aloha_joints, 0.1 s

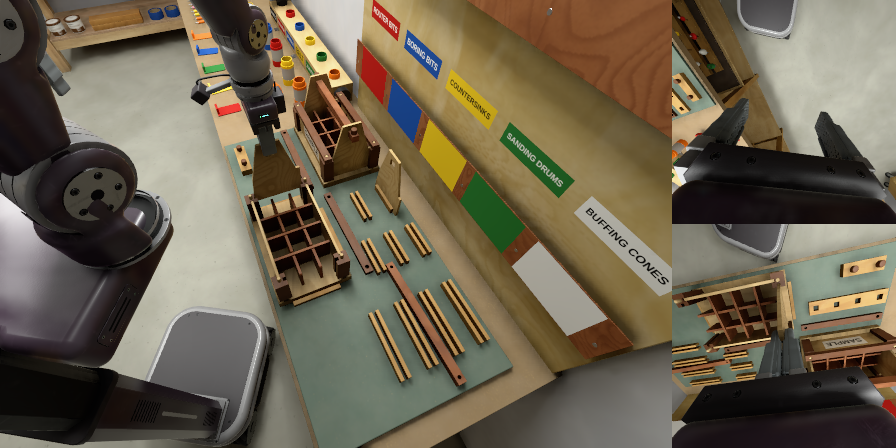R joints 25 8 28 118 0 26 35, 327 -313 237, 0 0 -100, 86 50 0, 5. L joints -3 8 15 118 0 39 3, 375 173 301, 0 0 -100, 0 100 0, 94. Torso joints 821. Base. Camera -134 -513 679, 55 7 -83, 13 -99 0
[-0.048, 0.146, 0.262, 2.055, 0.000, 0.680, 0.048, 1.00, 0.435, 0.136, 0.493, 2.060, -0.001, 0.450, 0.608, 0.06, 0.821, 0.000, 0.000, 0.000]

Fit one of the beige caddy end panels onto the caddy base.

[-0.048, 0.146, 0.262, 2.054, 0.000, 0.680, 0.048, 1.00, 0.435, 0.164, 0.515, 2.052, -0.001, 0.408, 0.607, 0.00, 0.821, 0.000, 0.000, 0.000]
